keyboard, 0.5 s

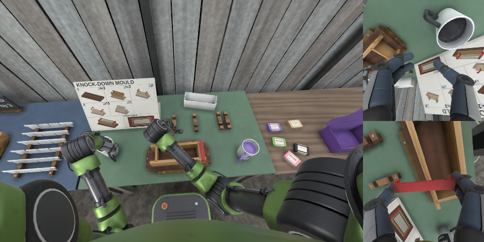R -55 748 337, 14 99 -2, -17 1 -98, 109, tips 0 -62 146, 12 63 147, -12 64 146. L -347 685 288, 22 93 30, -81 0 59, 39, tips 0 29 145, 12 -28 147, -12 -27 147. Base. Camera 1704, 0 86 51, 100 0 0

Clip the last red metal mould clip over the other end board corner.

R> a79 f8 s49 q11 x15 L> a1
